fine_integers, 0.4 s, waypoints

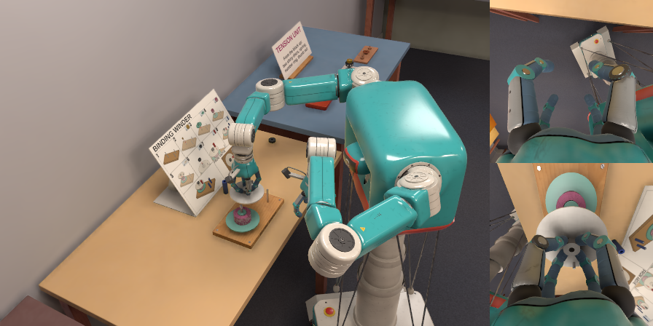R 471 -28 136, 0 -1 -100, 18 -98 0, 19, tips 0 -16 123, 17 0 122, 0 16 123, -16 0 123. L 292 170 209, 8 -3 -100, 30 -95 5, 69, tips 0 41 123, 41 0 123, 0 -41 123, -41 0 123. Base. Camera 481 1189 1216, -1 -78 -62, -100 7 -7
47089,-2827,13618,31236,2852,-45,1923,0,-1617,12259,1688,0,12242,0,1646,12297,-1580,0,12308,29199,16989,20901,30599,4682,1085,6937,0,4140,12343,4122,0,12294,0,-4137,12313,-4104,0,12317,0,0,0

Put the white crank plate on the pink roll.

49379,448,12567,31275,1823,8,411,0,-603,11761,316,-100,11576,0,126,11528,-19,-100,11548,29187,16993,20912,30592,4681,1089,6999,0,4161,12345,4118,0,12292,0,-4170,12317,-4135,0,12320,-1,1,-5
